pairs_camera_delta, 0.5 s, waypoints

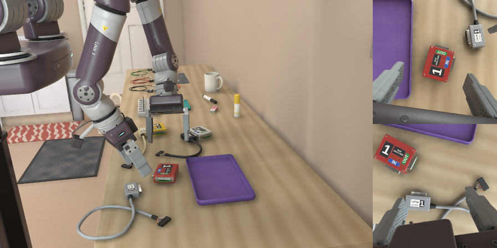R -123 100 871, 43 80 42, 49 19 -85, 94. L -52 40 1004, 4 99 -13, -100 5 6, 94. Camera 491, -4 -94 -34

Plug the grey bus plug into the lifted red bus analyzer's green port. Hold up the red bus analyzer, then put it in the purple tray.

R: position x=-8 y=+28 z=+50 rotation rx=+12.3 ry=+17.7 rz=-8.5 | L: position x=-4 y=+47 z=+16 rotation rx=+2.7 ry=+4.6 rz=+2.6
